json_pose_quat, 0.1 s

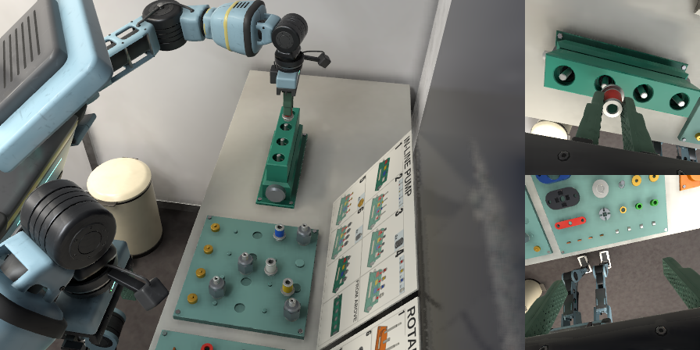R 423 -280 377, 0 0 -100, 0 -100 0, 110. L 551 499 177, 1 -1 -100, 0 -100 1, 21. Base. Camera 675 -589 982, -13 71 -69, 99 17 -1
{"right": {"position": [0.423, -0.280, 0.377], "rotation": [0.002, 1.000, -0.001, 0.000], "gripper": 0.110}, "left": {"position": [0.551, 0.499, 0.177], "rotation": [0.004, 1.000, 0.001, 0.004], "gripper": 0.021}, "base": [0.000, 0.000, 0.000]}

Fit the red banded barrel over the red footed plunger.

{"right": {"position": [0.423, -0.280, 0.378]}, "left": {"position": [0.548, 0.547, 0.179], "rotation": [0.002, 1.000, 0.001, 0.005], "gripper": 0.000}}
